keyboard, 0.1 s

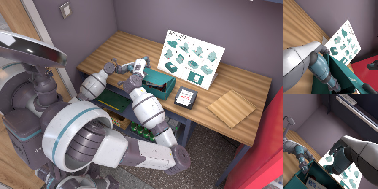R -28 892 960, 33 74 58, 13 -65 75, 44, tips 21 26 154, 30 90 154, 5 90 155. L -40 1008 1042, 84 13 -53, -50 -21 -84, 119, tips 21 17 150, 30 -133 152, 5 -133 153. Base. Camera 1953, -4 77 64, 100 6 0

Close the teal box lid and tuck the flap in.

R> d1 w1 L> a5 r1 w3
